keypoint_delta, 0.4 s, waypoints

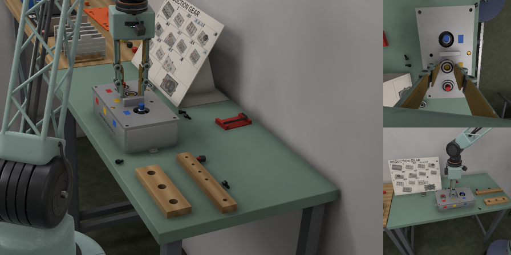R -139 746 1670, 0 100 0, -96 0 -26, 46. Base. Camera 869, 2 46 89, 100 -5 0

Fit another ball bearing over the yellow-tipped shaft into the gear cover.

R500508499491501498509501503 B500500500
